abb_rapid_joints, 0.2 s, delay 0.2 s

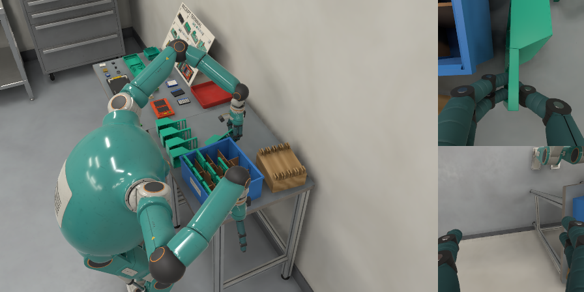R joints 106 124 -55 130 124 -100 -53, 299 -381 1042, -1 0 -100, 0 100 0, 126, tips 0 -75 146, 12 74 147, -12 74 147. L joints 135 61 -119 95 121 -67 -39, 514 189 868, -13 -1 -99, -8 100 0, 0, tips 0 7 145, 12 -9 147, -12 -10 147. Torso joints 396. Base. Camera -25 -1133 2201, 24 67 -70, 94 -34 0
T_ROB_R: MoveAbsJ [105.6,124.3,-54.8,129.6,123.6,-100.0,-53.0], vmax, fine, tool0;
T_ROB_R: g_MoveTo 126.1;
T_ROB_R: Set_thumb [0.0,-74.9,145.6];
T_ROB_R: Set_index [11.5,73.6,146.7];
T_ROB_R: Set_middle [-11.5,73.6,146.7];
T_ROB_L: MoveAbsJ [134.6,60.8,-118.8,94.8,121.1,-67.1,-39.3], vmax, fine, tool0;
T_ROB_L: g_MoveTo 0.0;
T_ROB_L: Set_thumb [0.0,7.4,145.3];
T_ROB_L: Set_index [11.5,-8.9,146.6];
T_ROB_L: Set_middle [-11.5,-10.0,146.6];
Set_torso [395.7];
Set_base [0.0,0.0,0.0];

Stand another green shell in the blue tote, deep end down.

T_ROB_R: MoveAbsJ [106.0,124.4,-54.2,129.3,124.0,-100.6,-53.0], vmax, fine, tool0;
T_ROB_L: MoveAbsJ [143.7,60.9,-119.0,96.9,123.2,-76.3,-36.6], vmax, fine, tool0;
T_ROB_L: Set_thumb [0.0,6.0,144.8];
T_ROB_L: Set_index [11.5,-7.5,145.7];
T_ROB_L: Set_middle [-11.5,-9.7,146.1];
Set_torso [392.9];
Set_base [0.1,0.1,0.0];
